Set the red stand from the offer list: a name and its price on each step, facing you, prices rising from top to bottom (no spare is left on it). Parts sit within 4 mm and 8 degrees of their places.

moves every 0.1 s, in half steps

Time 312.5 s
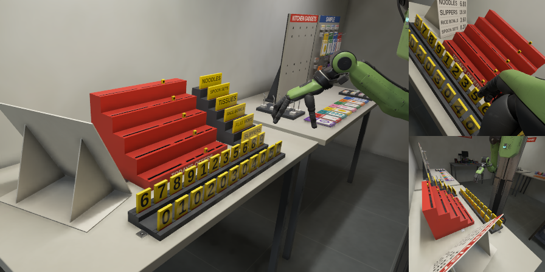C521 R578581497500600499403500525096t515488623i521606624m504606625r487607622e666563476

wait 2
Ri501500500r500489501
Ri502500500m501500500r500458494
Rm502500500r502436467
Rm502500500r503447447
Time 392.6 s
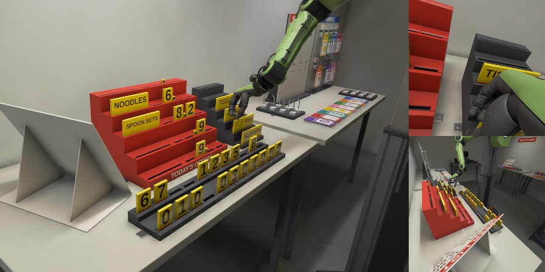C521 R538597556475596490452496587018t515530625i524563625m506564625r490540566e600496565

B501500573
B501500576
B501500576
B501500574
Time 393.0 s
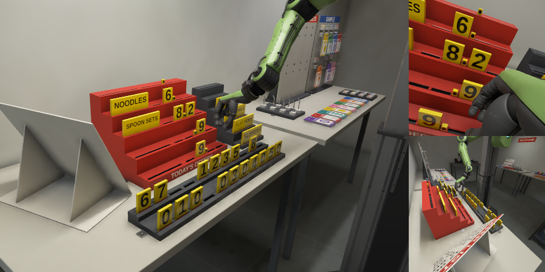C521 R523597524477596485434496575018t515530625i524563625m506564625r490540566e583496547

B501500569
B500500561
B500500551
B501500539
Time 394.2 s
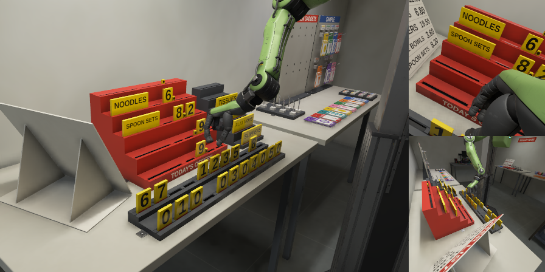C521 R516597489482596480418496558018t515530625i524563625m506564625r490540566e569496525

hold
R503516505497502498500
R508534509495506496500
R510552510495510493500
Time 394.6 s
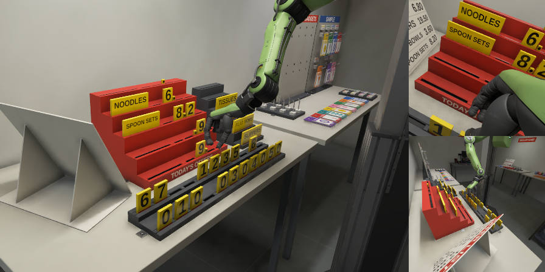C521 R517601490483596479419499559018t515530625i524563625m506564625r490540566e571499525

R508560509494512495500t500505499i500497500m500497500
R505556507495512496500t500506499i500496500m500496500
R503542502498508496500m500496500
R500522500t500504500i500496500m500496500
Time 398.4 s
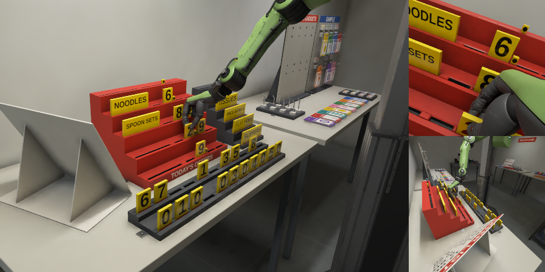C521 R496600527478596480423495564003t515538624i523556625m506556625r490544555e569497526

Rt500498500i500502500m500501500
Rt500497500i500503500m500503500
R500500500t500497500i500504500m500504500
Rt500496500i500505500m500505500r500499503
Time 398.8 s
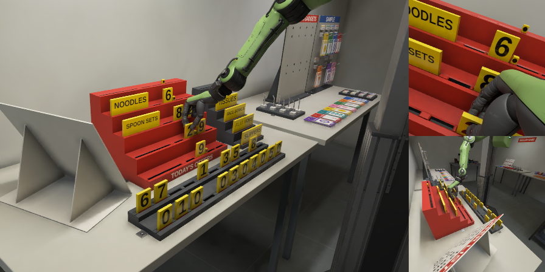C521 R496600527478596480423495564009t515535624i523559626m506559625r490544555e569497526

Rt500496500r500497506
Rm500503500r500497507
Rm501504501r500498507
hold
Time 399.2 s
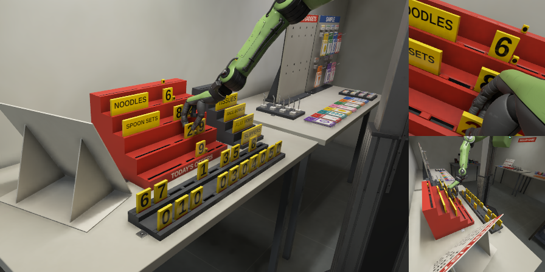C521 R496600526478596480423495564016t515531624i523563625m506561625r490540562e569497526

Rm501504501r500500503
R500498500m500504501r500500502
R500490500m500505501
R499476502
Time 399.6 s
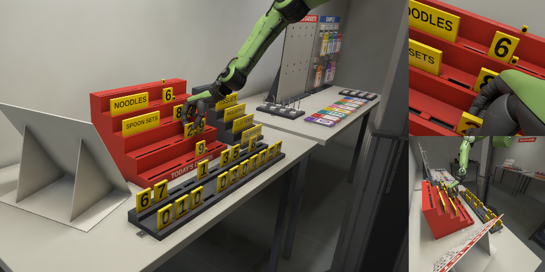C521 R496599526478596481423495564017t515531624i523563625m506564625r490540566e569495526

R499464492
R501460473502496501500m500499500
R507470449503494502500m500498500
R514486427500494503500
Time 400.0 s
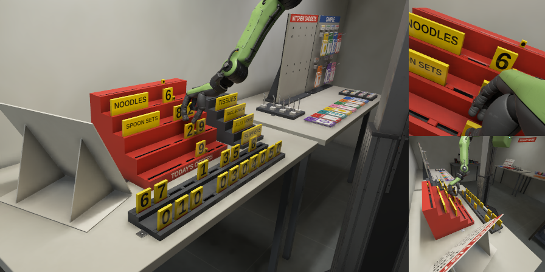C521 R497592521477596481422494562018t515531624i523563625m506565626r490540566e563485526

R522504415498496503500m500498500
R525520410496496502500
R527530409493498499500
R528532407491498498500
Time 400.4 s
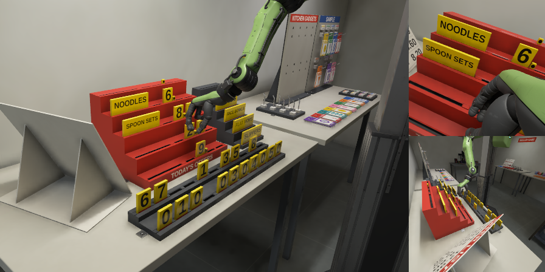C521 R502595503477595478420494560017t515531624i523563625m506563626r490540566e565491524

R528530410491500498500
R526528413494500498500
R523524426495500496500
R518518442
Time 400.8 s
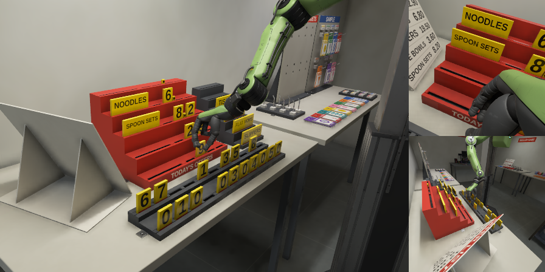C521 R507600486478594474420498560017t515531624i523563625m506563626r490540566e570503521

R512512466497500498500
R506506487
R501502498
hold
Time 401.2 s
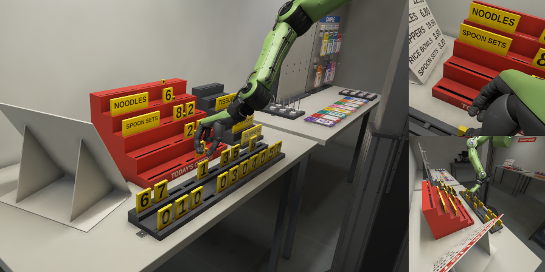C521 R509603480479594472420500560017t515531624i523563625m506563626r490540566e571506519

hold
hold
hold
R500498503
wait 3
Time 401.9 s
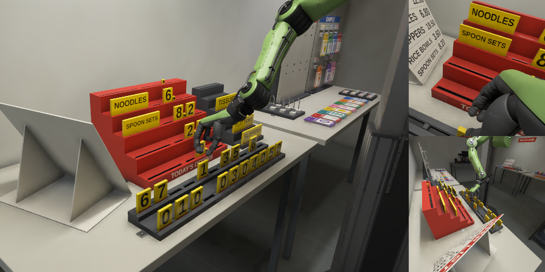C521 R509602480479594472420500560017t515531624i523563625m506563626r490540566e571506519

R500520500498506499500
R500542500498508496500t500503501i500495500m500495500
R501550498498510496500t500504500
R500544497498510496500t500504500i500494500m500494500
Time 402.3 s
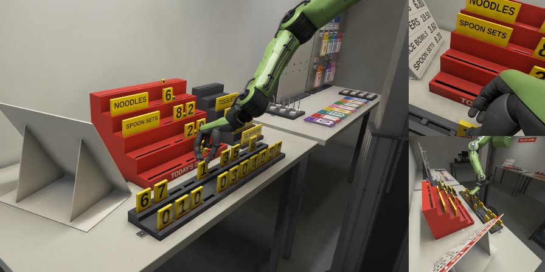C521 R509609480480594472423503564012t515533625i524560626m506560626r490540566e575513516

R501526498t500505500i500494500m500494500
R500508500498502499500t500504500i500494500m500494500
Rt500502500i500494500m500499500
R500498503500500500500t500504498i500498499m500498498
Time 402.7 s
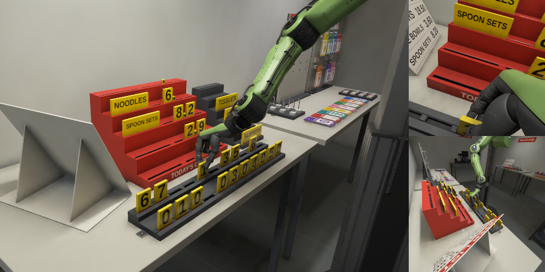C521 R509613480480594472425504566005t515534625i524554626m507555626r490540566e576516513

R500482500502496501500t501511496i499497498m499496497r500500498
R498466503502492504500t501516494i498495497m499493496r500500497
R489460520502492504500m499493497
R480462541502496507500i498493497r500500497
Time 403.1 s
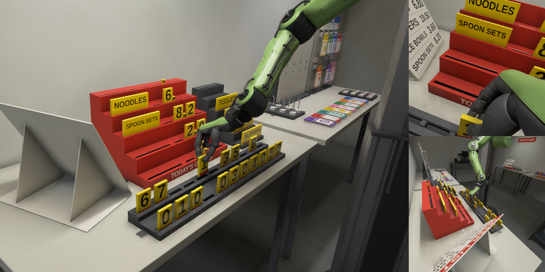C521 R508607482479594472423502563003t515537624i523555626m506555625r490540563e573510517

R466462562502498507500i499492497r500500497
R456462578502498507500m500493497
R453460585r500500497
R453460585502500504500
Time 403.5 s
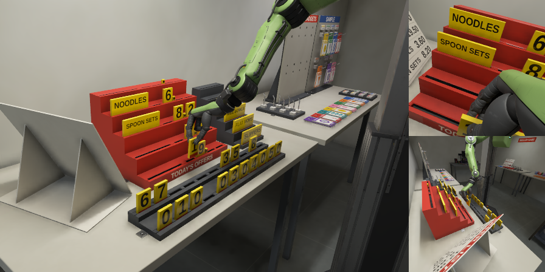C521 R500600495476593473422498562003t515537624i524554625m506555625r490540561e567498522

R454462584503502505500r500501497
R459468577505504504500
R467478564503504502500
R477486545r500501498
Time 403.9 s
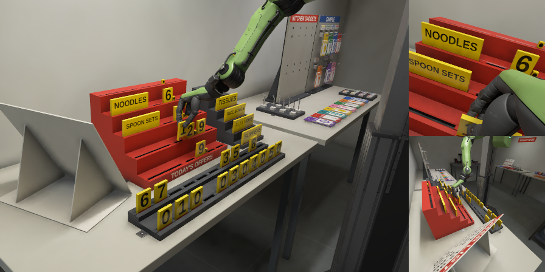C521 R491593512473593475423494563003t515537624i524554625m507555625r490541558e564491523

R489494524
hold
hold
hold
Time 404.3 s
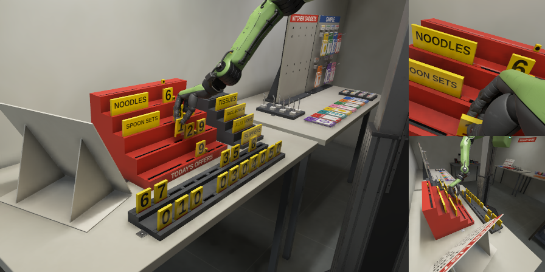C521 R489592517473593476423494564003t515537624i524554625m507555625r490542556e564491523

R500500500500502500500
hold
R502504501503504502500
R503508502505508504500
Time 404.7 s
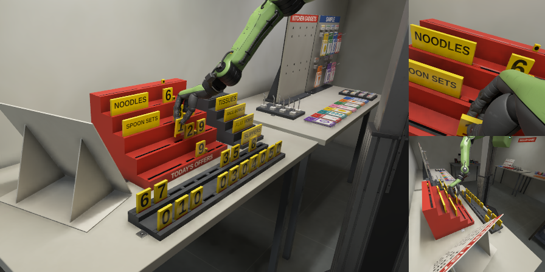C521 R488592517472593476424493564003t515537624i524554625m507555625r490542556e564492523

R503514500
R502518497t502513496r500501500
R502518497500502500500
R500514497
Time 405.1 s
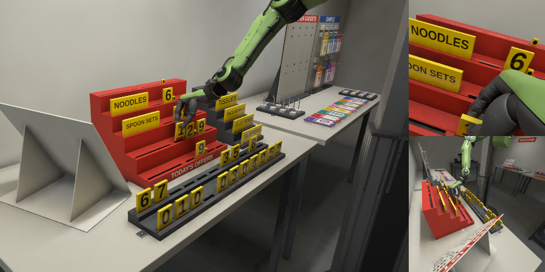C521 R489596517470593479426491567003t516536624i524554625m507555625r490543556e566497522

R498510499
R500510500
R499514502500500500500
R499516502
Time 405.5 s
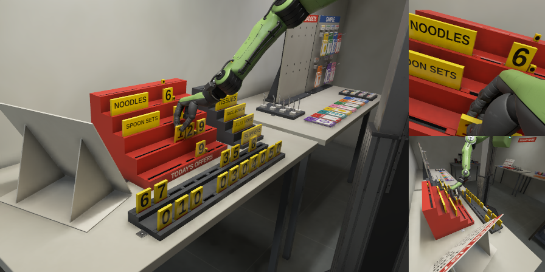C521 R489598517470593479426491567003t516536624i524554625m507555625r490543556e568500521

R500510500500500500500
hold
hold
Rt501507498i499496498m500496498
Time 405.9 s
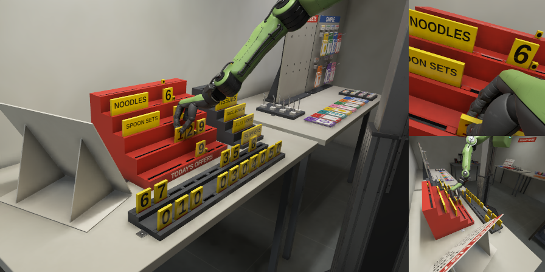C521 R489599517470593479426492567004t516536624i524555625m507555625r490543556e568502520

Rt499500500i499500500m500499500
Rt500498500i500502500m500502500
Rt500497500i500503500m500503500
Rt500497500i500504500m500504500
Rt500495500i500507500m500507500r500499502
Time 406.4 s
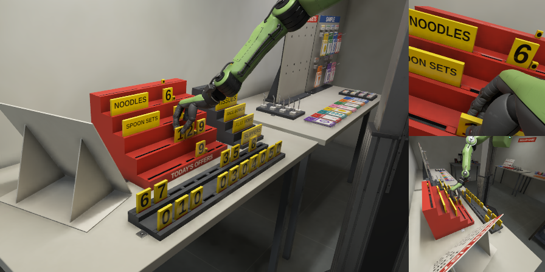C521 R489600517470593479427492567011t516533624i524558625m507559626r490543556e568502520

Rt500497500r500499505
Rr500499505
Rm499501500r500499505
Rt499500500r500499505
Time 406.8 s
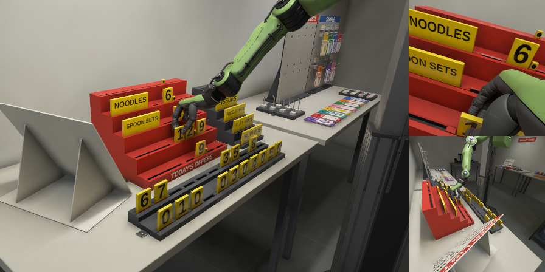C521 R489600517470593479427492567018t516530624i524563625m506564626r490541562e568502520

Rr500499505
R500498500r500499503
R500490500
R500474500
